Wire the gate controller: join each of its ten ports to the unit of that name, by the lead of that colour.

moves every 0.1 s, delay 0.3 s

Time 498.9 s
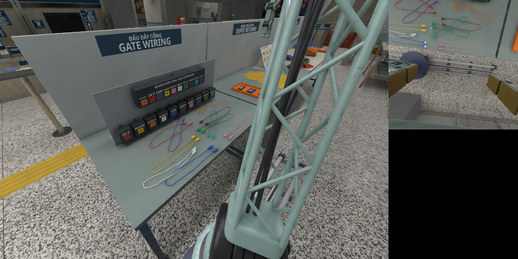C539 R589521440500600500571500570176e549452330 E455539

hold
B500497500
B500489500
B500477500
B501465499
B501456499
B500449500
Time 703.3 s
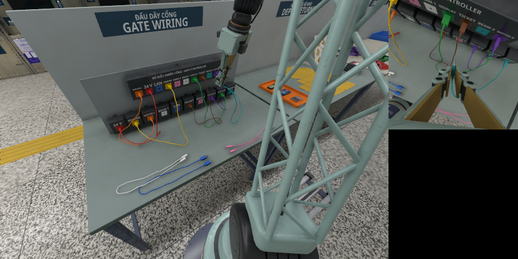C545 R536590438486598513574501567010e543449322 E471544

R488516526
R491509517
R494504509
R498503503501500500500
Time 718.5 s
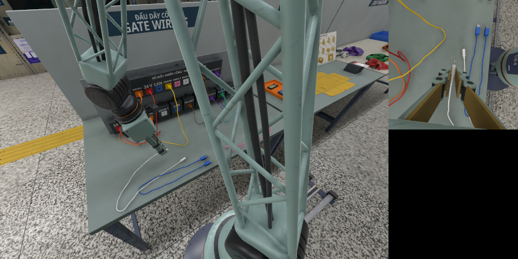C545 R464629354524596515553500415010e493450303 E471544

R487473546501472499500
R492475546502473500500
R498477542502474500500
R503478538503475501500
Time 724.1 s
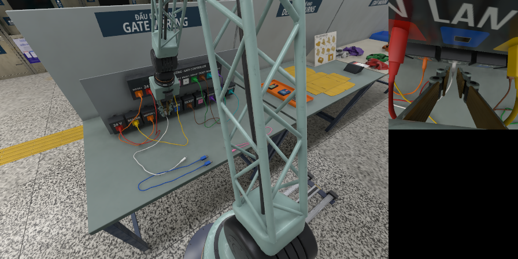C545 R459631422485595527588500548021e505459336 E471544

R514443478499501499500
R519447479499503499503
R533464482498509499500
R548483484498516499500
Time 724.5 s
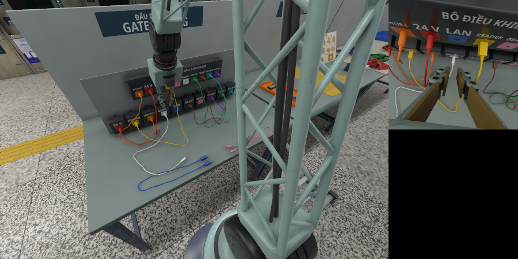C545 R464607413485595528588500548021e515448315 E471544

R555503489497521499500
R558517492497523499500
R559524496497524498500
R559523495498524498500
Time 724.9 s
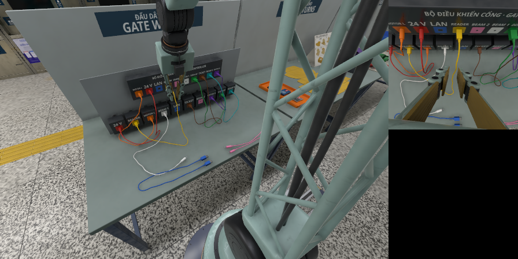C545 R481595406489595529595501533024e526442297 E471544

R558523495498524497500
R559524494498525497500
R559524495498525498500
R560523494498524498500
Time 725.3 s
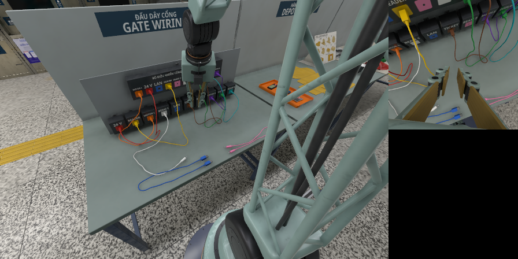C545 R506604403498596528600503498024e531442296 E471544

R560524494498524497500
R559524494498525497500
R559523495498525498500
R559523495498524498500
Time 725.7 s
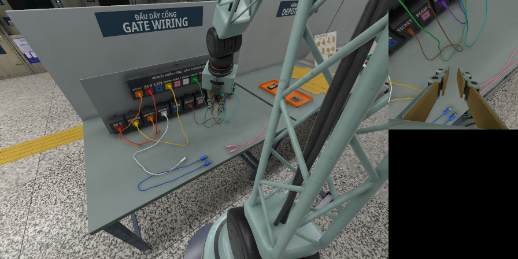C545 R531614401506597524593503464024e535443302 E471544

R558522494498523498500
R555522495498523498500
R548519495498520498500
R540515496499517498500
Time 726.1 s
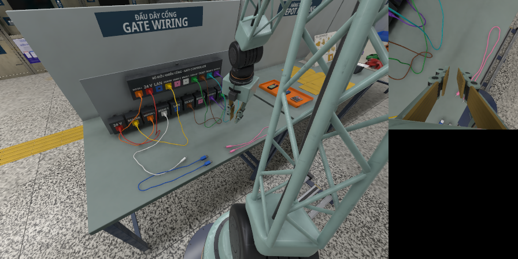C545 R556624398513598518574502433024e541446313 E471544

R530511497499512497500
R520507499499508497500
R510504500
R503501500500502498500
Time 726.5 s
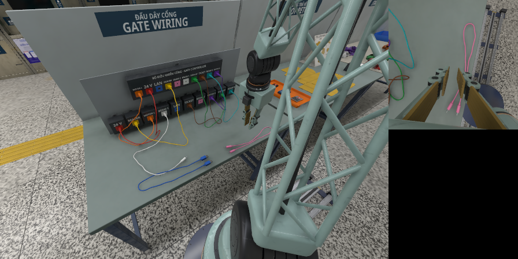C545 R576632396515598512553502416024e550449323 E471544

R500500500
hold
hold
B500506500
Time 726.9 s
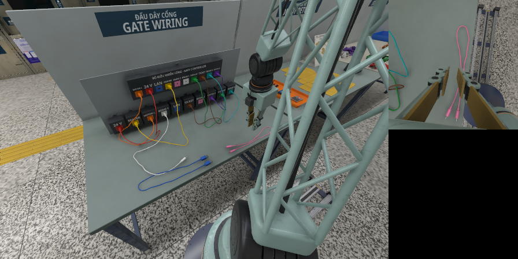C545 R579634396518598510549500413024e552451326 E471544

B499515500
B499526499
B500536499
B499545499
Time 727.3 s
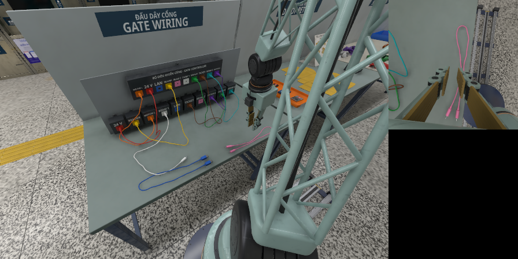C545 R579634396518598510549500413024e552451327 E471544

B499552499
B499558499
B498561499
B499562499
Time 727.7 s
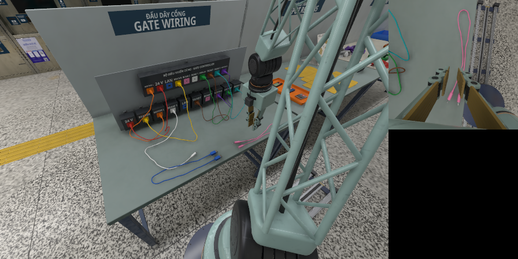C545 R579634396518598510549500413024e554451328 E471544

B499561498
B498559498
B499555499
B499549499
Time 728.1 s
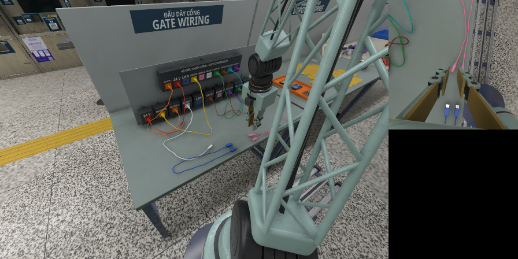C545 R579634396518598510549500413024e555451328 E471544

B499540499
B499531499
B499521500
B500511500
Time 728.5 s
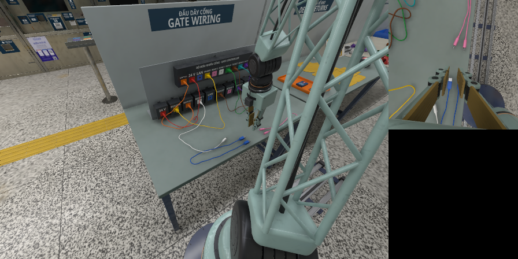C545 R580633396519598510549500413024e554451328 E471544

hold
hold
hold
hold
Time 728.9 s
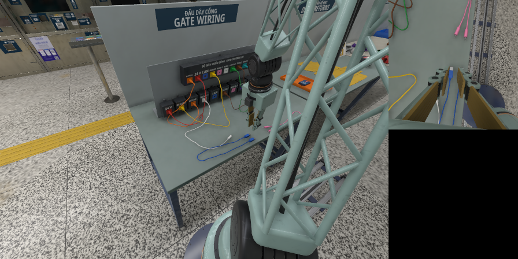C545 R580634396519598510549500413024e552451326 E471544

R499501500
R497508499
R494517499
R491524499
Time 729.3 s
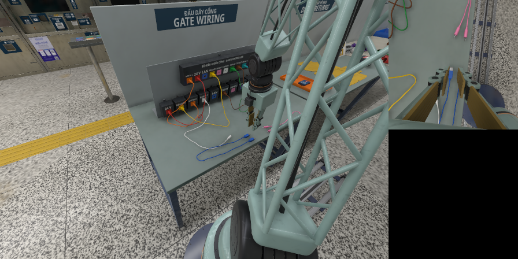C545 R579634396518598510549500413024e552451326 E471544

R490527498
R492526498
R494523498
R497516498
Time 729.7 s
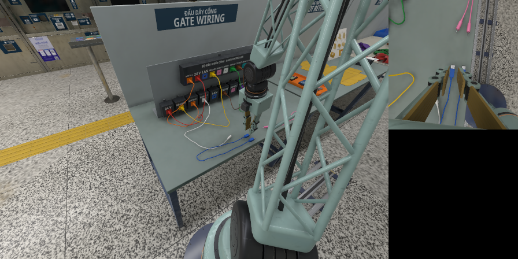C545 R577642396519598510549500413024e552453333 E471544

R498510499
R499505499
R500503500
hold
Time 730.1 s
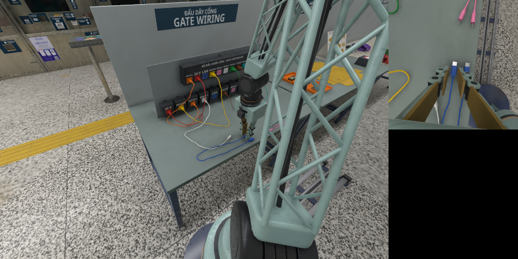C545 R574650395519598510549499413024e552458342 E471544

hold
hold
R500500500500500500476
hold
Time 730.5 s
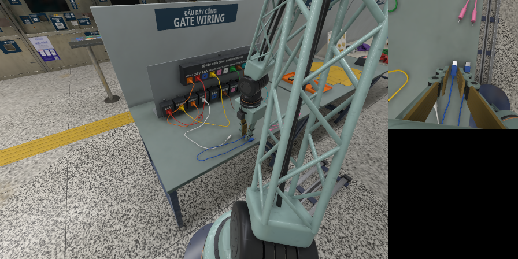C545 R574651395518598510549500413024e552459344 E471544

hold
hold
hold
hold
hold
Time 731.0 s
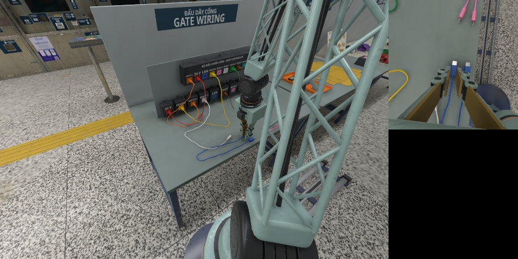C545 R574651395518598510549500413014e552459344 E471544

hold
R500489500
R500478501500499500500
R497468502500494500500
R494463506500490500500
R492459509500487500500
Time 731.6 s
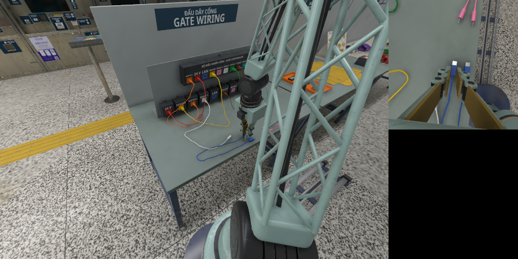C545 R574650395518598510549500413014e552458341 E471544

R490459513500482500500
R488460514500479501500
R486459516500477501500
R484458519500475500500
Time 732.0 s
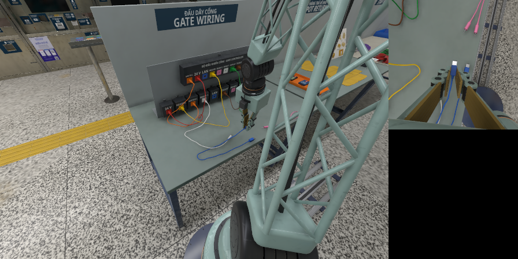C545 R572634397517598513560500420014e549450326 E471544

R481459523500474500500
R477461527500473501500
R474466531500472501500
R471470534500471501500
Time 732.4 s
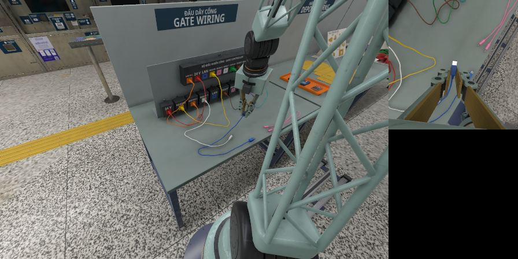C545 R566616404512598517584499445014e546445311 E471544

R467476538500471501500
R465480541501471502500
R464482542501472502500
R464483543501472502500
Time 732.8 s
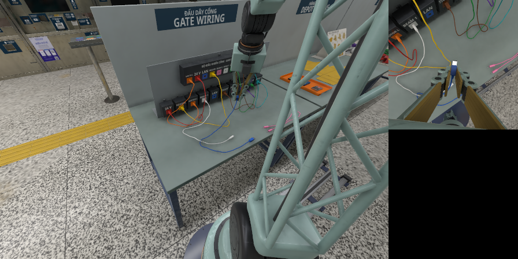C545 R555600417505598520599498484014e544444308 E471544

R463486544501473502500
R465492544502476502500
R470504539502483502500
R478515533502492502500
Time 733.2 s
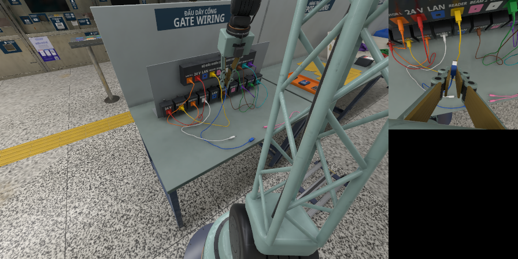C545 R539591434496598519596499527014e541447318 E471544

R485517526
R490511519502500501500
R495506510
R499503504
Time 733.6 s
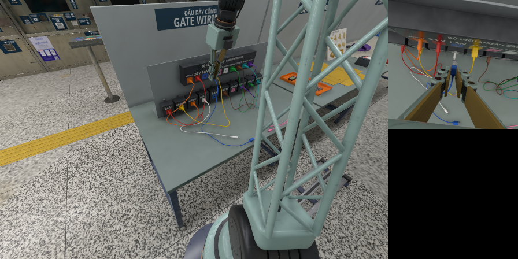C545 R527591451490598516586500550014e538453333 E471544

hold
hold
hold
hold
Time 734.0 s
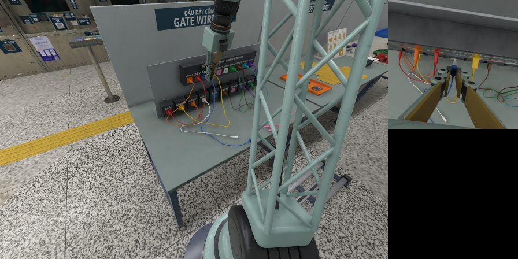C545 R524594456490598518586500551014e537455338 E471544

hold
R501500501
hold
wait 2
R498500502
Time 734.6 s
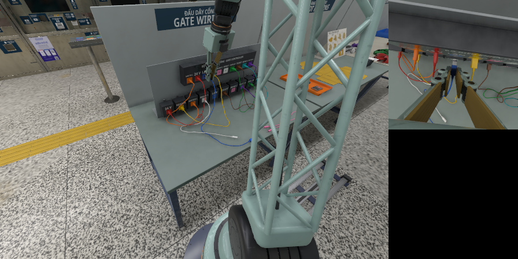C545 R524594456489598518586500550014e537455338 E471544

R497501505
R496501506
R496500506
R496500506
R496501506
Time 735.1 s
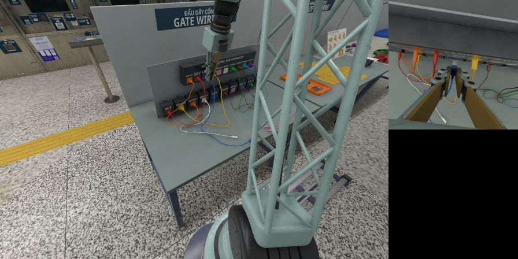C545 R523594458490598518586500550014e537456339 E471544

R496500505
R496501506501500500500
R496500506
R495500506501500501500
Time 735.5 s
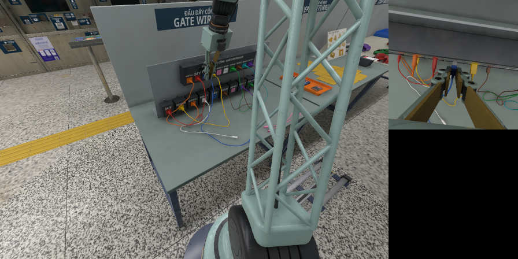C545 R522594460490598518586500550014e536457341 E471544

R494500508502500501500
R494500508
hold
R495501507502500502500
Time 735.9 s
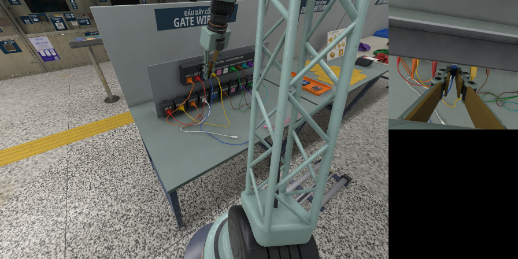C545 R521594462490598518586500550014e536458342 E471544

hold
hold
R497500503
R498501501502500501510
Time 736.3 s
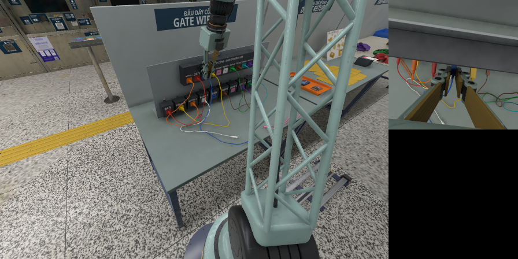C545 R520594463490598518586500551014e535458343 E471544

R498500500
hold
hold
R501499499
